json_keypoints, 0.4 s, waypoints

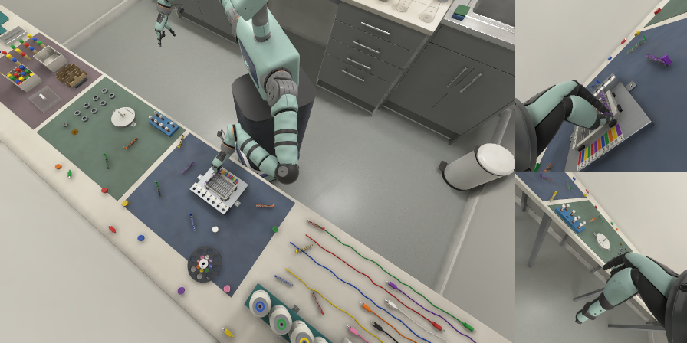R 400 -401 192, 0 0 -100, 88 48 0, 60, tips 13 -10 103, 13 89 103, 5 37 62. L 404 321 39, 26 16 -95, -77 -56 -30, 0, tips 13 -31 104, 14 -44 106, 5 -37 56. Base. Camera 372 776 1012, -13 -36 -92, -92 39 -2
{"right": {"points": [400.3, -401.5, 312.0, 364.8, -420.6, 192.0, 435.2, -381.7, 192.0], "thumb": [12.8, -10.3, 103.3], "index": [13.1, 88.9, 103.5], "middle": [5.1, 36.6, 62.4]}, "left": {"points": [372.7, 301.7, 153.6, 396.3, 315.1, 36.3, 411.8, 326.2, 42.4], "thumb": [13.1, -31.3, 104.2], "index": [14.0, -43.8, 105.5], "middle": [5.3, -36.6, 56.3]}, "base": [0.0, 0.0, 0.000]}

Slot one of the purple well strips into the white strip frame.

{"right": {"points": [400.2, -401.4, 312.0, 364.6, -420.7, 192.1, 435.3, -381.6, 192.0], "thumb": [12.6, -11.0, 103.2], "index": [12.8, 89.3, 103.5], "middle": [5.2, 36.7, 61.7]}, "left": {"points": [378.4, 304.8, 154.5, 393.8, 313.4, 35.4, 409.6, 324.8, 39.9], "thumb": [13.8, -36.9, 102.6], "index": [15.0, -38.8, 103.9], "middle": [5.3, -36.6, 56.2]}}
